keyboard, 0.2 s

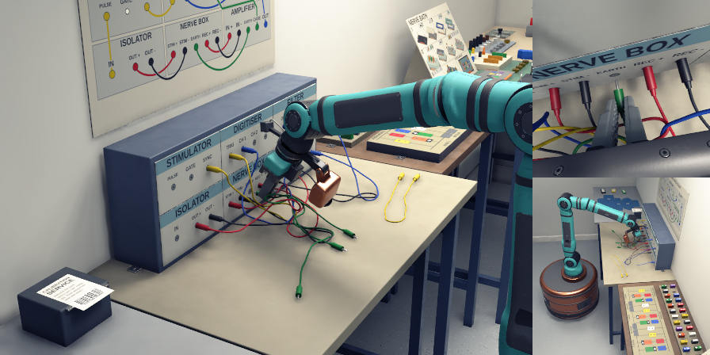R -12 695 1603, -42 87 26, 52 0 85, 10. Camera 760, -1 38 93, 100 2 0

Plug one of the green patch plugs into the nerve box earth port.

> a6 w3 x9
